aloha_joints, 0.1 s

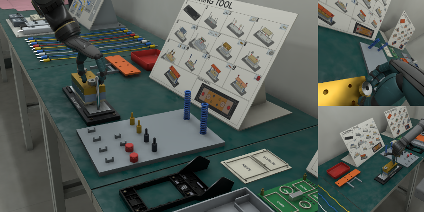R joints 50 58 72 128 -104 82 133, 434 6 90, 0 0 -100, 59 -81 0, 32, tips 11 17 104, 18 62 105, 4 61 105. Torso joints 582. Base. Camera 176 -869 434, 42 81 -42, 89 -46 1
[0.876, 1.018, 1.265, 2.237, -1.810, 1.422, 2.320, 0.40, 0.011, 0.017, 0.104, 0.018, 0.062, 0.105, 0.004, 0.061, 0.105, 0.582, 0.000, 0.000, 0.000]

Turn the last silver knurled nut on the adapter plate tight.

[0.895, 1.012, 1.268, 2.254, -1.833, 1.395, 2.287, 0.42, 0.012, 0.015, 0.104, 0.017, 0.062, 0.105, 0.004, 0.062, 0.105, 0.582, 0.000, 0.000, 0.000]
